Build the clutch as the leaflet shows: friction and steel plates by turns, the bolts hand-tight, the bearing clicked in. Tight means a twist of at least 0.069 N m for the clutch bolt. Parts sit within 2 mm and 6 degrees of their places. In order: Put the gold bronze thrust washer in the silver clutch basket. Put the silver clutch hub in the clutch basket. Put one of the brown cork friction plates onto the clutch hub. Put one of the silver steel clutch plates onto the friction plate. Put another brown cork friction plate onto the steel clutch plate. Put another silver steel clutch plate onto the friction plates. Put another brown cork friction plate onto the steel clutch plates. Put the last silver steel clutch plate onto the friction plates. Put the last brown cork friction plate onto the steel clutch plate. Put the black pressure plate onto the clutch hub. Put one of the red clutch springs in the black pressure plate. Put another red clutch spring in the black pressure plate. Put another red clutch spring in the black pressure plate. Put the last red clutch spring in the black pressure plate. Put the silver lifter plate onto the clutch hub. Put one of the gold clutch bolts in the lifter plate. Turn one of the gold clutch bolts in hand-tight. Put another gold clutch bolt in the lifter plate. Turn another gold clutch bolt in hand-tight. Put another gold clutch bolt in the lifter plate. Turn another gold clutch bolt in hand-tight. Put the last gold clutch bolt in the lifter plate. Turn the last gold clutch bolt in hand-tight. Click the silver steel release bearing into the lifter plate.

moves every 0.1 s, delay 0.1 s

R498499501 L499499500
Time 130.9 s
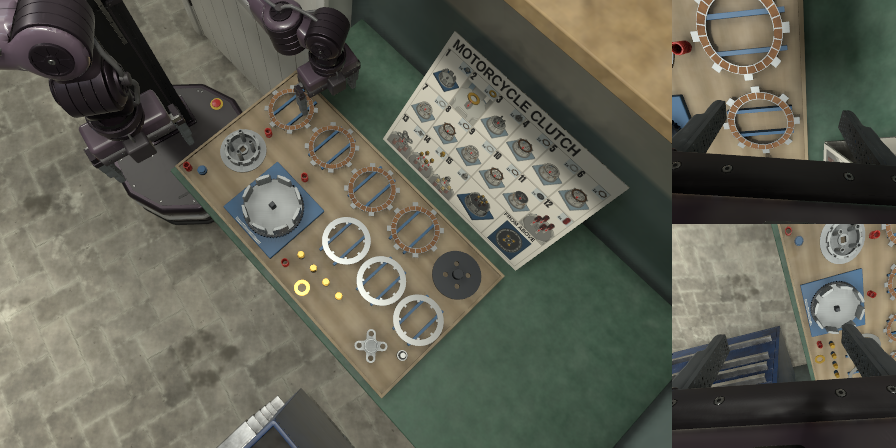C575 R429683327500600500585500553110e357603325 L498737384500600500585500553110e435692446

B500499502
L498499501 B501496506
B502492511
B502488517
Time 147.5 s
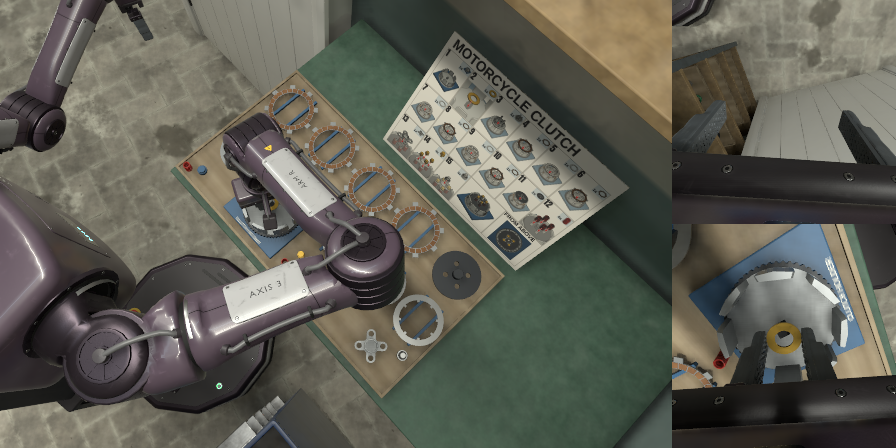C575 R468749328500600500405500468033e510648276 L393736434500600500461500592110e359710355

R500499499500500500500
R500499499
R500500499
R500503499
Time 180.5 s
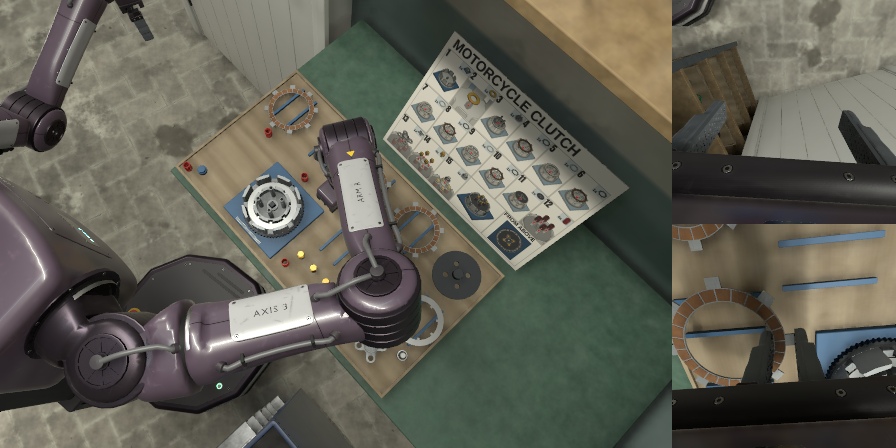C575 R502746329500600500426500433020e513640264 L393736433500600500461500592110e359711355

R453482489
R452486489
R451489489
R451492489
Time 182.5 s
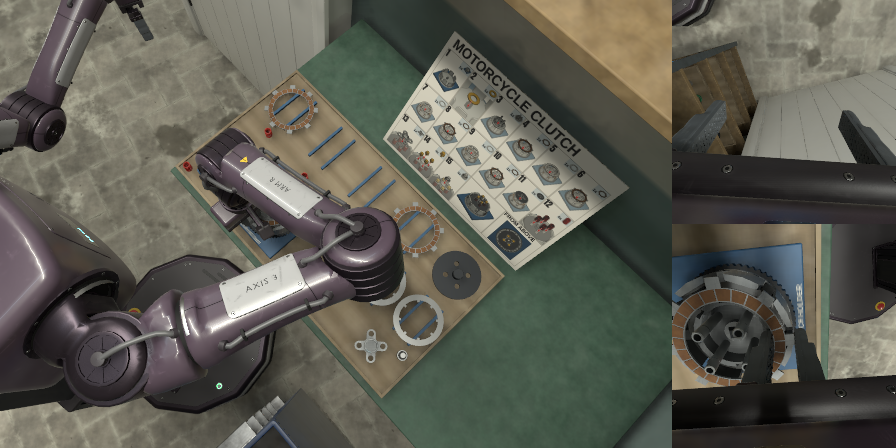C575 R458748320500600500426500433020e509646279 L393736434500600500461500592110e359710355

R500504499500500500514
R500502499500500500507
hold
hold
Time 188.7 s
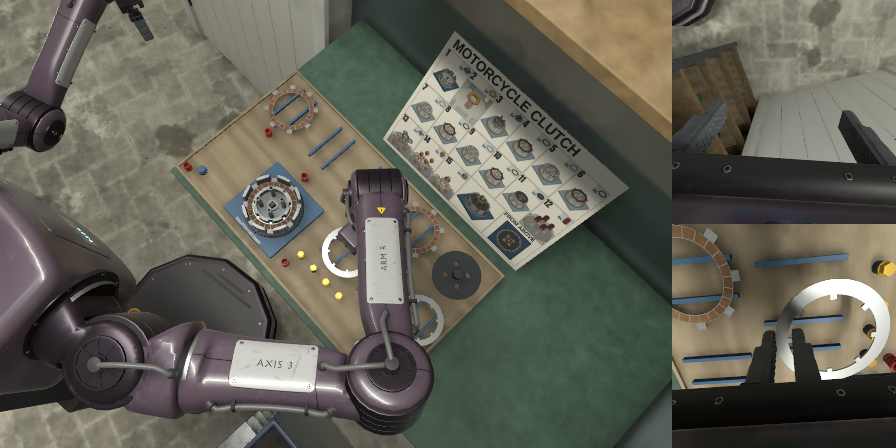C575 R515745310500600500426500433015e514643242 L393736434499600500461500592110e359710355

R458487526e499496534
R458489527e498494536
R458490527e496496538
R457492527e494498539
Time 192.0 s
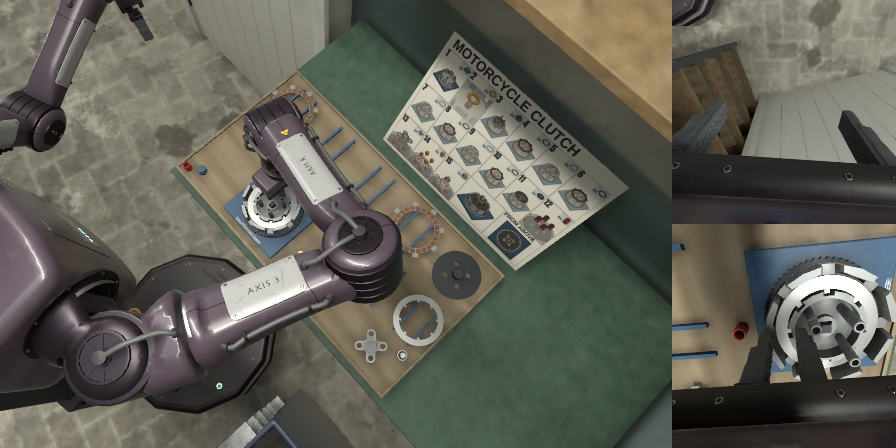C575 R476748336500600500426500433022e509646278 L393736434500600500461500592110e359710355

hold
R500491499
R501482499
R505478498
R513479497
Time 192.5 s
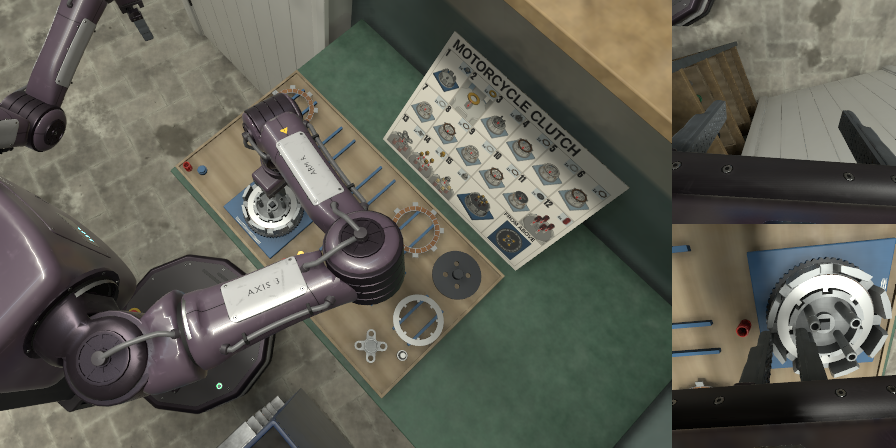C575 R477744336500600500426500433022e509644277 L393736434500600500461500592110e359710355

R529487495e505490485
R544497493500500500508e506494481
R550503492e506499481
R551507493e505501484
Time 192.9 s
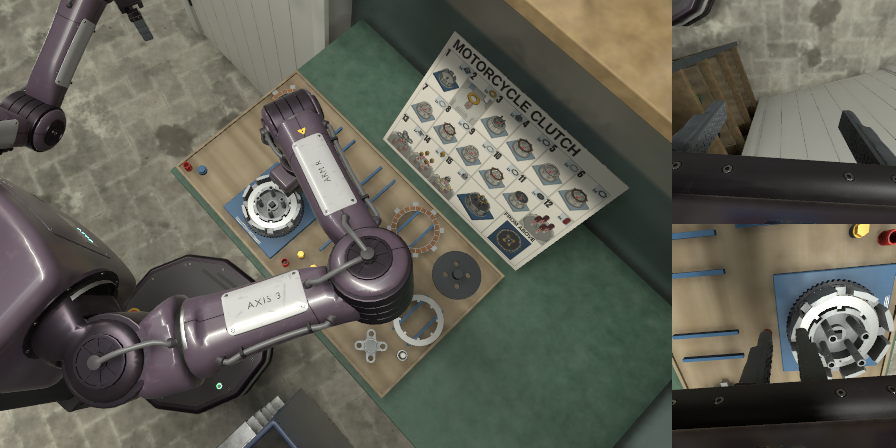C575 R489739334500600500426500433022e512641270 L393736434500600500461500592110e359711356

R550509493e503503490
R550509493e502504493
R549510493e501504497
R549511493e501505500
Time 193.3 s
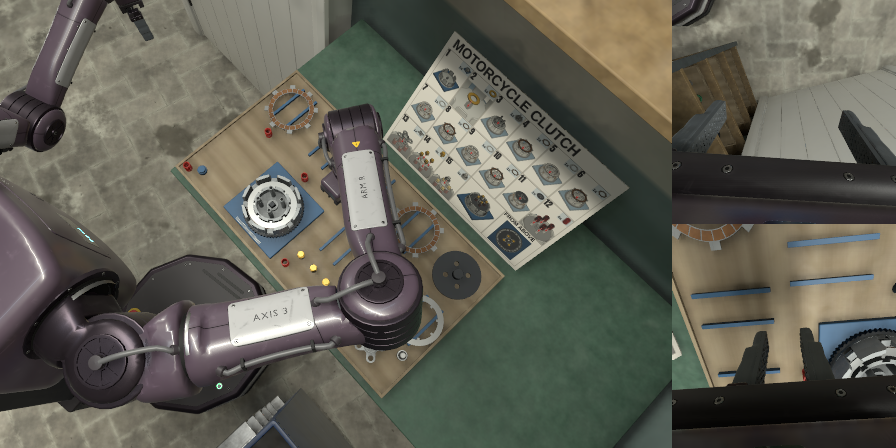C575 R514743331500600500426500433030e513642263 L393736434500600500461500592110e359711355

R549511493e499507506
R549512493e498509511
R548512494e498509516
R546512494
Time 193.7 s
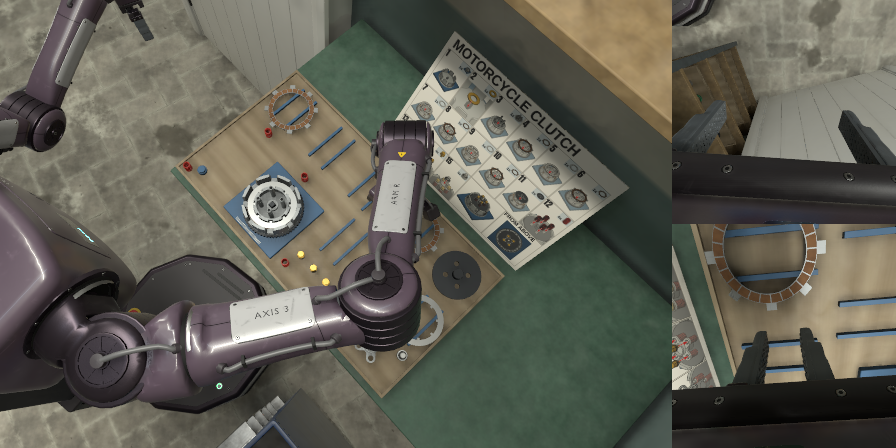C575 R534748328499600500426499432030e513644265 L393736434499600500461500592110e359710355

R540510494
R532508495
R521505496
R512503497
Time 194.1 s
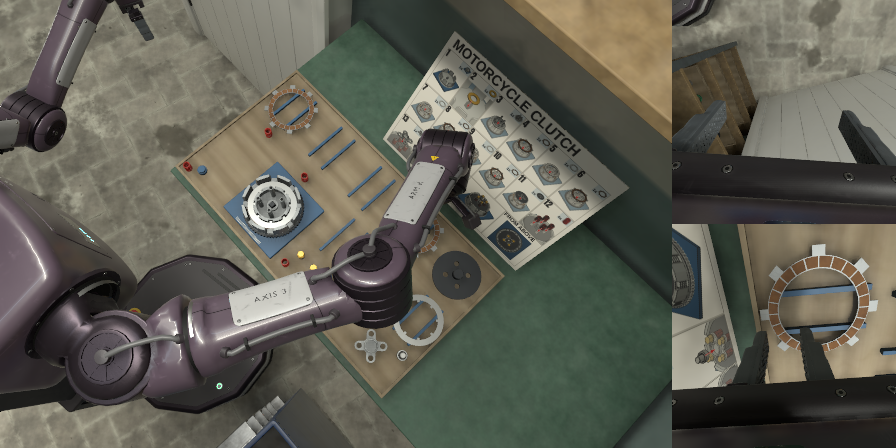C575 R552753326499600500426499433030e511649272 L393736434499600500461500592110e359710355

R505501498
hold
R498499499
hold
hold
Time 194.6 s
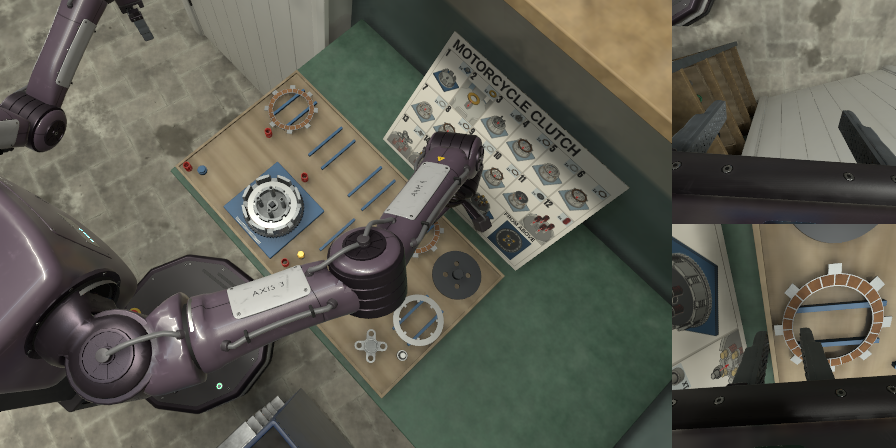C575 R556754325500600500426500433030e510651274 L393736434499600500461500592110e359710355

hold
hold
R497498499
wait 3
R499505499
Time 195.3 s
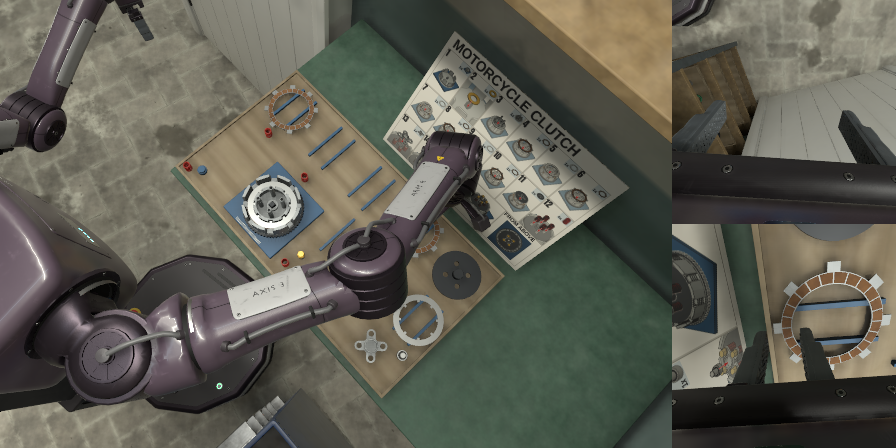C575 R556754325500600500426500433030e510651274 L393736434500600500461500592110e359710355

R499511499
R498513499
R498511499
R498508498
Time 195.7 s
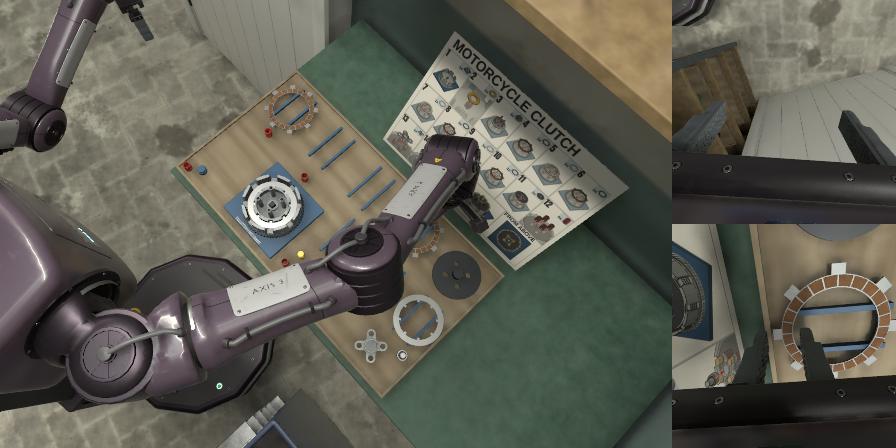C575 R556758325500600500426500433030e510653276 L393736434499600500461500592110e359710355

R499504499
hold
R498500499
R498499499500500500470
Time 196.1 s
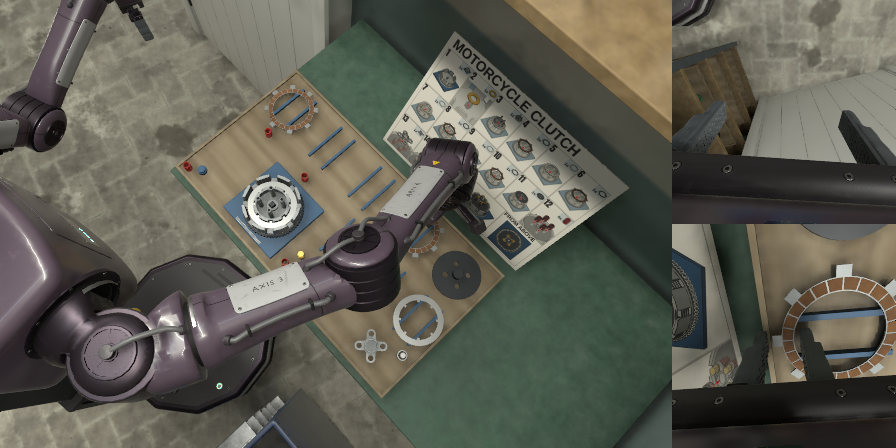C575 R556761325500600500426500433030e509655277 L393736434500600500461500592110e359710355

hold
hold
hold
hold
hold
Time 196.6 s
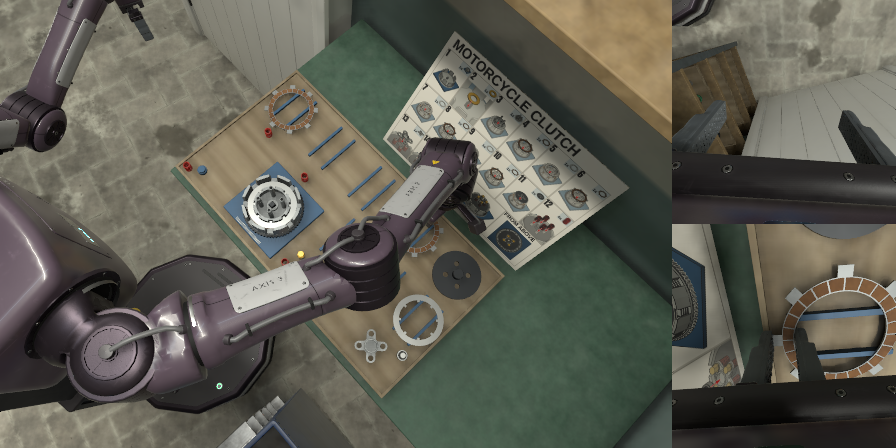C575 R556761325500600500426500433020e509655277 L393736434499600500461500592110e359710355

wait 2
R497490498
R493482499
R480476501
R464474503
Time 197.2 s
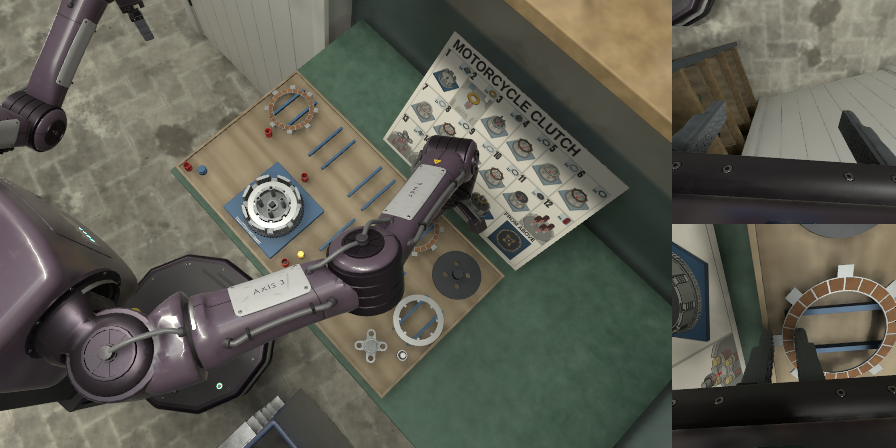C575 R554756326500600500426500433020e511650272 L393736434499600500461500592110e359710355

R454475505
R449479506
R447483507
R447485507
